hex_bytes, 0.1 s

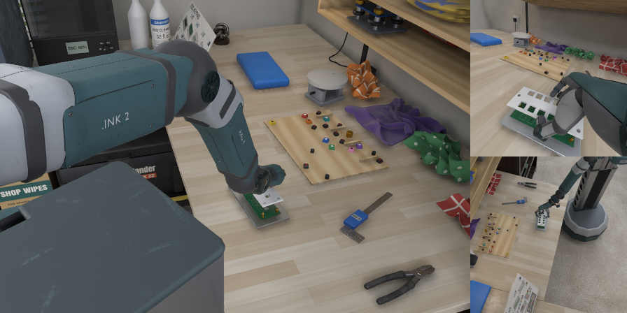R 73 698 824, -23 84 49, 90 -1 44, 32, tips 17 14 111, 15 79 110, 7 44 63. Base. Camera 761, 1 59 81, 100 -2 0

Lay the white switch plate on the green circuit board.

7DE806824800800800D20800800800800800800800800800800800800
